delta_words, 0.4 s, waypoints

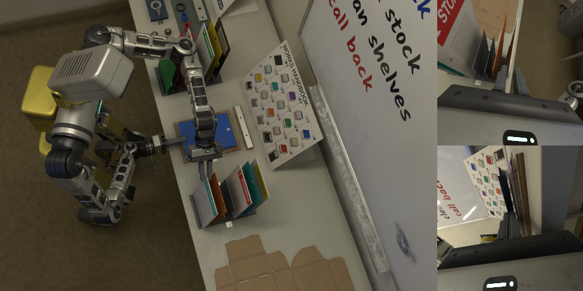R -26 1881 715, 96 5 28, -4 100 -1, 0. L 61 1701 508, 6 68 -73, -94 -21 -27, 15. Base. Camera 1916, 6 94 35, 100 -6 0

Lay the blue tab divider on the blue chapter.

R up 1 tipaway 0 L down 12 near 9 tipaway 0 B500500500
